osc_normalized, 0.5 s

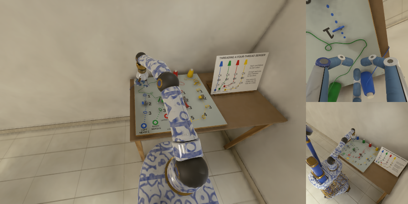R 700 149 831, 10 3 -99, 78 61 10, 21, tips 0 -19 133, 16 9 132, -16 9 133. Base. Head -6 51. Camera 16 142 1457, 62 -7 -78, -11 -99 0

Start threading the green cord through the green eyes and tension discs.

[0.007, 0.014, -0.075, -0.004, 0.008, 0.027, 0.71, 0.000, 0.000, 0.000, 0.000, 0.000, 0.000, 0.000, 0.000, 0.000, 0.000, 0.000, 0.000, 0.000, 0.000]
